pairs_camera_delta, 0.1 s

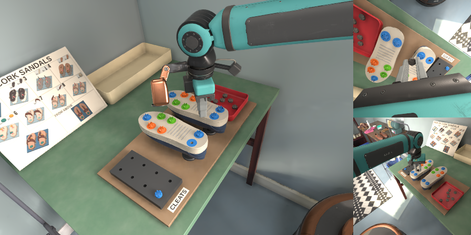R 73 -22 659, 10 73 67, 12 66 -74, 19. Camera 610, -10 -73 -67

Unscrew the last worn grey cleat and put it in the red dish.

position x=+36 y=-46 z=+41 rotation rx=+1.4 ry=+7.9 rz=+6.8 grip=-19
